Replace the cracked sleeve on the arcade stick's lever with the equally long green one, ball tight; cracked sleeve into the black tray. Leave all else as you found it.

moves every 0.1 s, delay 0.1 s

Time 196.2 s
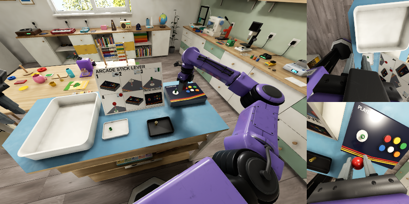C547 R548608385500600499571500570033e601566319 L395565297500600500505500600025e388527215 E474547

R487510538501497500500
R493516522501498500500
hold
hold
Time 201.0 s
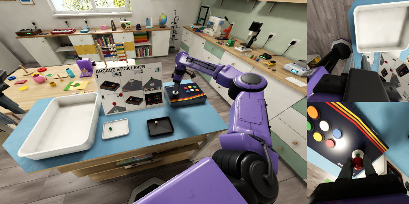C547 R544620398500600500448500415033e587559327 L395564297500600500505500600025e388527215 E474547

R499502501500579500500e497490498
R499502501500579500500
R500502501500579500500
R500502501500579500500e496489498
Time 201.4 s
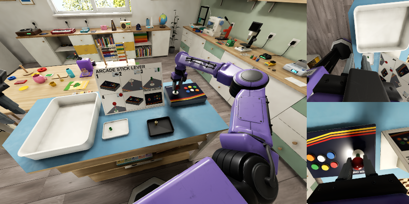C547 R544620398500600500403500474033e586555327 L395564297500600500505500600025e388527215 E474547

R500502501500579500500
R500502501500579500500
R500502501500575500500e494488498
R500502501500556500500
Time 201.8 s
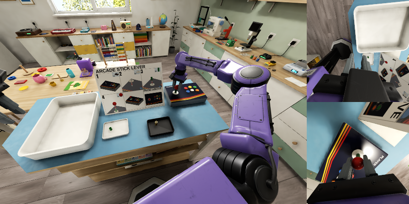C547 R544620398500600500424500564033e584551326 L395564297500600500505500600025e388527215 E474547

hold
hold
hold
hold
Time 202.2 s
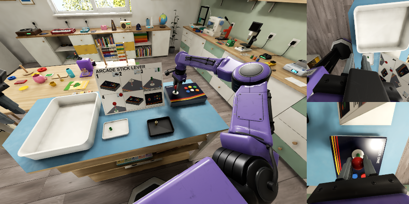C547 R544620398500600500462500593033e583549326 L395564297500600500505500600025e388527215 E474547

hold
R500500501500500500500
hold
hold
hold
R500500500500500500500
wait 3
